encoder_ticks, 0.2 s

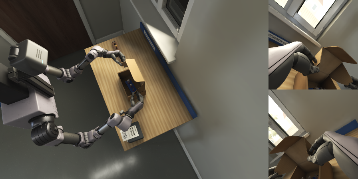R joints 11 9 118 54 -53 45, 573 -138 984, 26 95 -20, 96 -24 13, 11, tips 16 31 125, 22 59 126, 5 55 125, -11 49 121, -29 52 110. L joints 11 6 118 52 -54 44, 574 127 984, 26 -95 -20, -96 -23 -14, 12, tips 16 -29 126, 21 -58 127, 5 -54 125, -11 -47 121, -29 -49 110. Torso joints 363. Base. Camera 456 -486 2026, 11 34 -93, 93 -38 -3
2171,2149,3395,2657,1449,2563,11,16,31,125,22,59,126,5,55,125,-11,49,121,-29,52,110,2177,2119,3391,2641,1435,2547,12,16,-29,126,21,-58,127,5,-54,125,-11,-47,121,-29,-49,110,363,0,0,2048

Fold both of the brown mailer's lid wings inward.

2164,2103,3411,2626,1425,2552,15,16,30,125,22,62,125,5,60,124,-11,55,121,-30,56,110,2170,2072,3405,2610,1410,2533,15,16,-28,125,22,-61,125,5,-59,125,-11,-53,121,-30,-55,110,363,0,0,2048
